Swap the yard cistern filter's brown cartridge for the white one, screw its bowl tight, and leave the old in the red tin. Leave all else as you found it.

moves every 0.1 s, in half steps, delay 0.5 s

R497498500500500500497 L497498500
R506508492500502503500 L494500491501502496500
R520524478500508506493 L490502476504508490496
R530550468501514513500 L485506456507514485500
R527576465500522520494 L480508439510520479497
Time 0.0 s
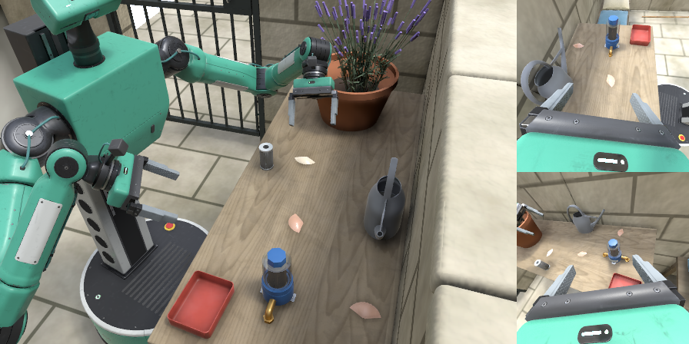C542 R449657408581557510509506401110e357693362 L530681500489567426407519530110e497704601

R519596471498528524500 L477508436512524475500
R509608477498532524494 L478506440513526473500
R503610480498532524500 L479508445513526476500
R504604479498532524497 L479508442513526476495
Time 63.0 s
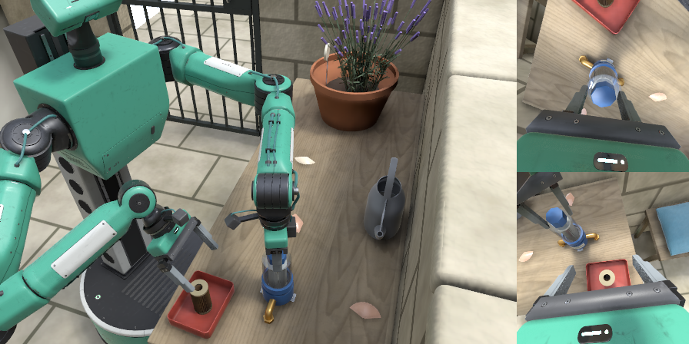C542 R459700394554581478464499407110e356685358 L501707404500600500493500600057e502654496

L500498500497508500490
L500498500500548500490
L499498501499590501500
L499498501500612500500
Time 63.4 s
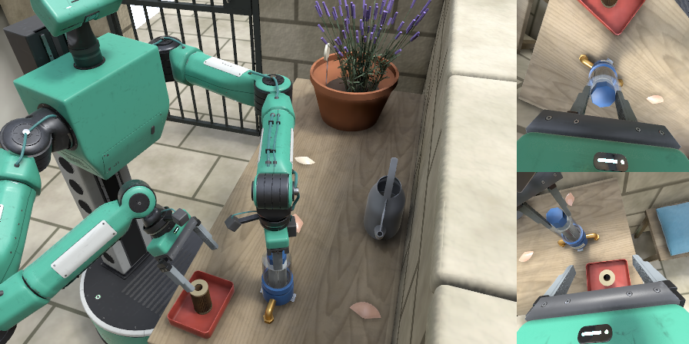C542 R459700395554581478464499407110e356685358 L501707404500600501492499600044e502654496

L499498501500616500500e499498499
L499498501501618501500
L499498501501618501500
L500498500501618501500e496496496
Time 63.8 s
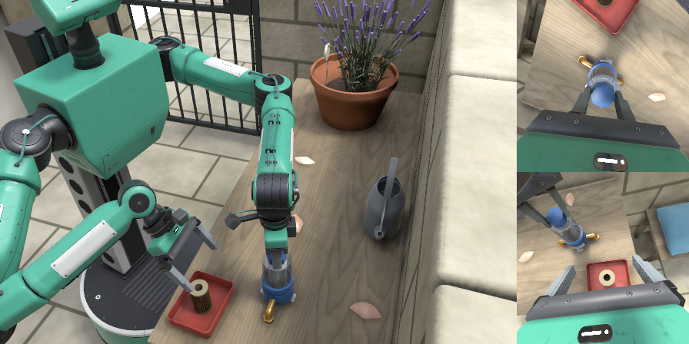C542 R459700395554581478464499407110e356685358 L501707404500600500514500599044e502655497

L500498500500618500500
L499498501500618500500
L499498501500618500500
L499498501501618501500e496496493
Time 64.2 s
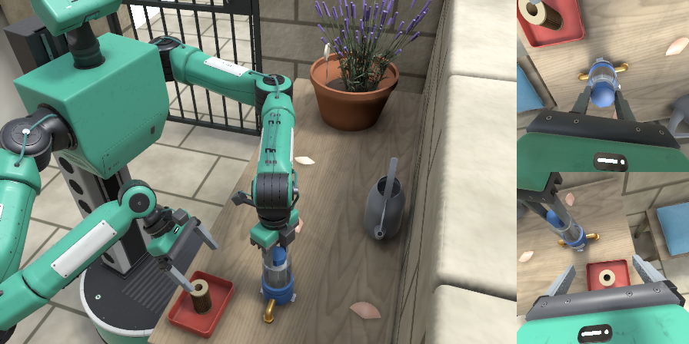C542 R459700394554581478464499407110e356685358 L501707404500600500582500557044e503655497

L499498501501618501500
L499498501501618501500
L499498501501618501500
L499498501501618501500e497496491
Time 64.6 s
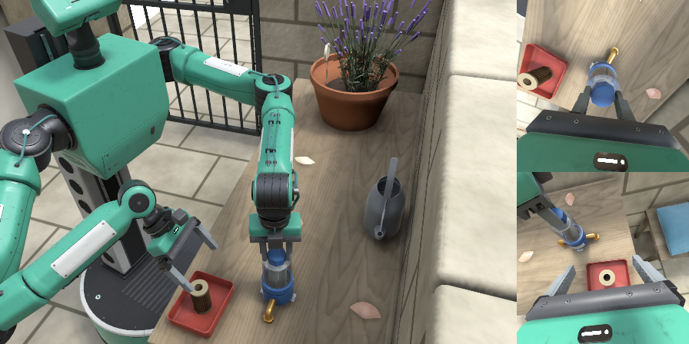C542 R459700394554581478464499407110e356685358 L501707405500600500597500478044e503654497

L499498501503618500500
L499498501503618500500
L499498501504618501500
L499498501506618500500e492498489
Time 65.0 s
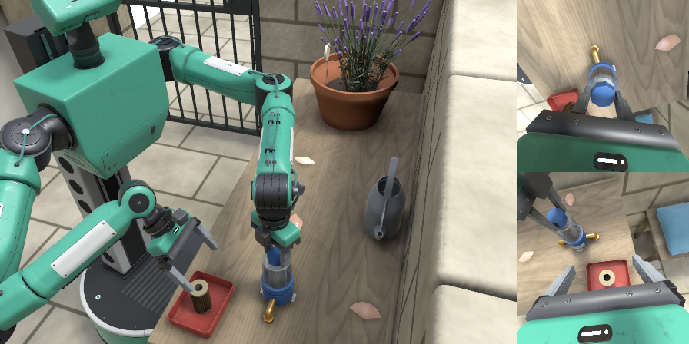C542 R459700394554581478464499407110e356685358 L501707404500600500549499413044e503654497

L499498501504618499500
L499498501503616497500
L499498501503610497500
L499498501503572497500e493494490
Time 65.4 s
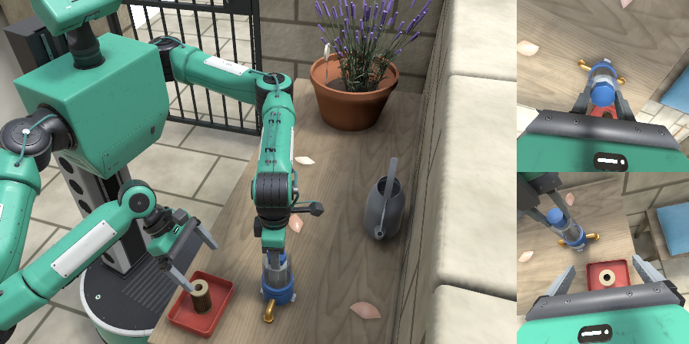C542 R459700395554581478464499407110e356685358 L501707404500600499468499405044e503654497

L499498501501530496500
hold
hold
L499498501501500496513
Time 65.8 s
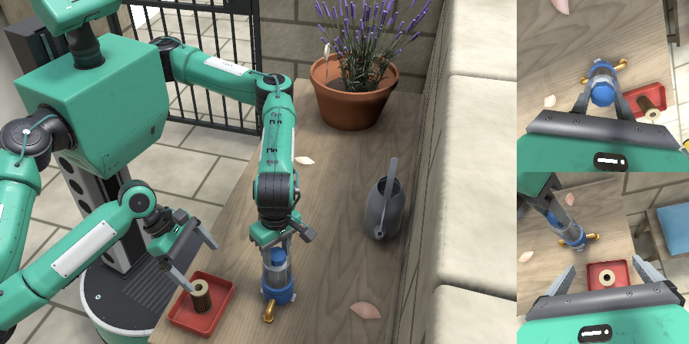C542 R459700394554581478464499407110e356685358 L501707404499600499409498460044e503655497

hold
hold
hold
L501498504499492499500
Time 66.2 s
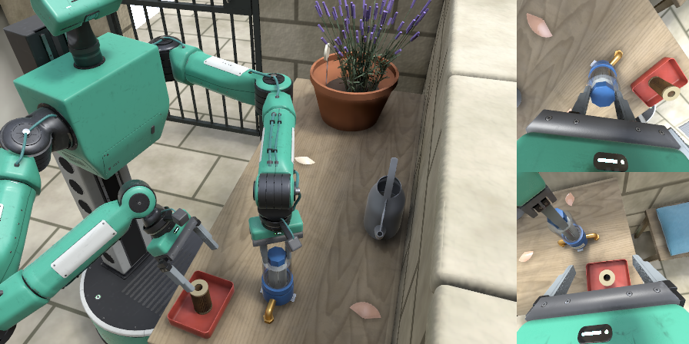C542 R459700394554581478464499407110e356685358 L501707404498600500402498481044e503654497

L500498503499454499500
L500498503499412499500
L499498501499390499500e496502496
L500498503497384500500
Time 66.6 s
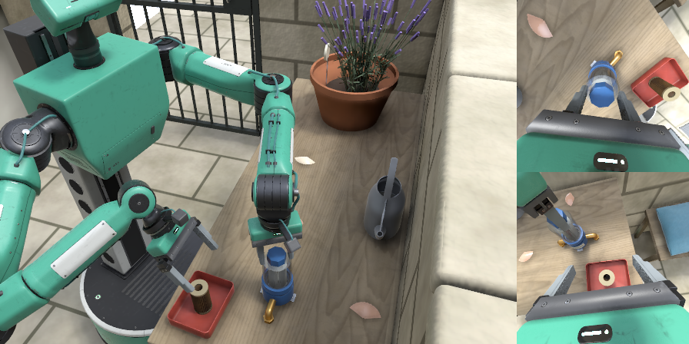C542 R459700394554581478464499407110e356685358 L501707404500600500402500481057e502653496

L500496503497382500500e499500499
L499498504500382500500
L500498503500384500500
L499498501499384499500e497498497
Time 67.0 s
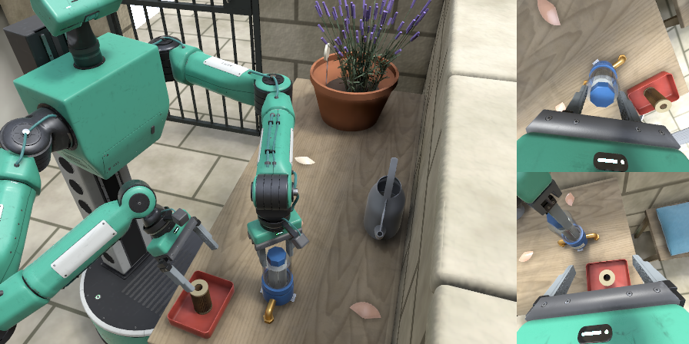C542 R459700394554581478464499407110e356685358 L501707404500600500418501443057e502654496

L500498503499384499500
L499496504499384499500
L499500504497384500500e499506496
L500498503497384500500
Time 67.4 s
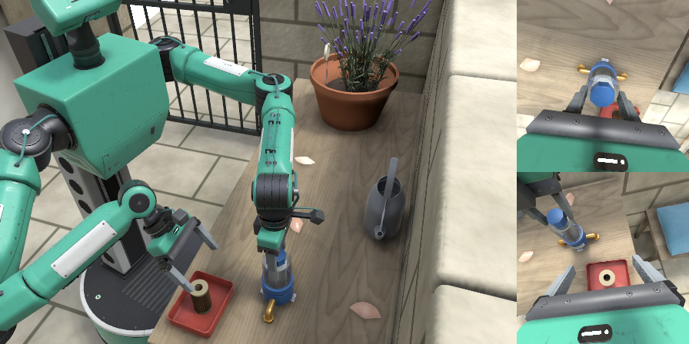C542 R459700394554581478464499407110e356685358 L501707404500600501488501401057e502654496

L500498503497384500500
L500498503500382500500e496500496
L499498501500382500500
L499496501499384499500
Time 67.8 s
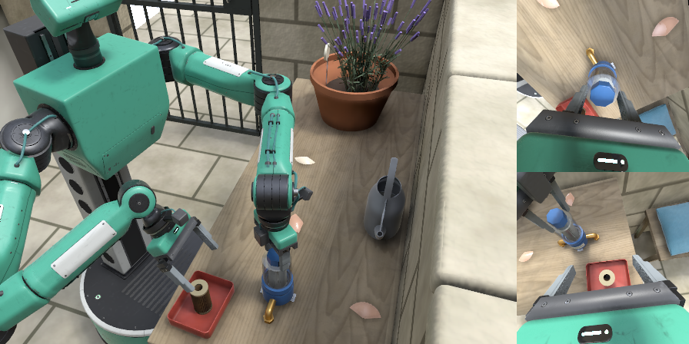C542 R459700394554581478464499407110e356685358 L501707404500600500565500424057e503654497

L499498504497386500500e500502497
L499498504497384500500
L500498503499382499500
L499498501500384500500e494502494
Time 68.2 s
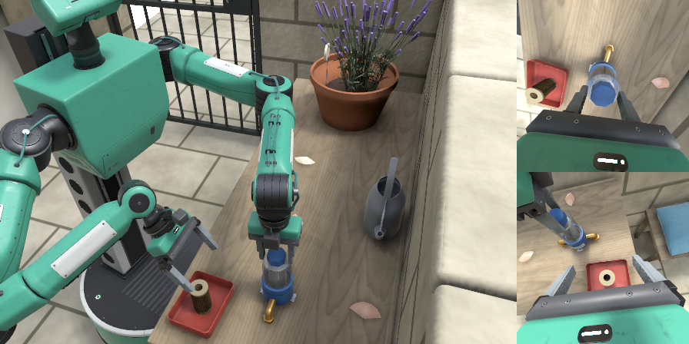C542 R459700394554581478464499407110e356685358 L501708404500600500600500498057e502654496

L500498503497384500500
L500496503497390500500
L499498504500430500500
L500498503500472500500
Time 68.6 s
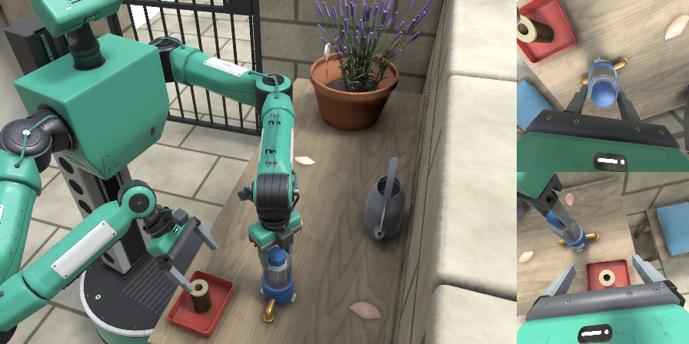C542 R459700394554581478464499407110e356685358 L501707404500600500569500572057e503655497

hold
L499498504500500500460
L499498504500502500460
L499498501500502500460
